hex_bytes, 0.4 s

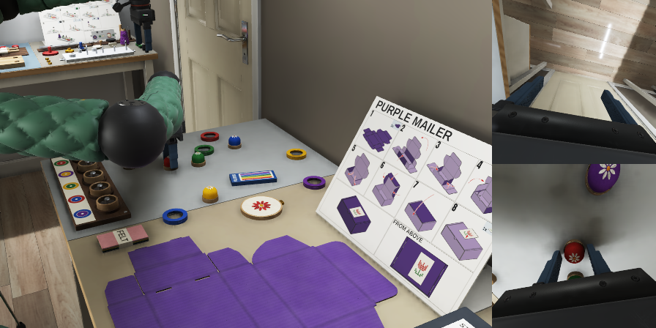R -219 622 1342, 0 100 0, -44 0 90, 49. L -363 414 1862, 0 100 0, -44 0 90, 110. Base. Camera 647, -1 43 90, 100 1 0

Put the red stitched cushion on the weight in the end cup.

80B7FC80A800800800C25800800800800800800000800800800
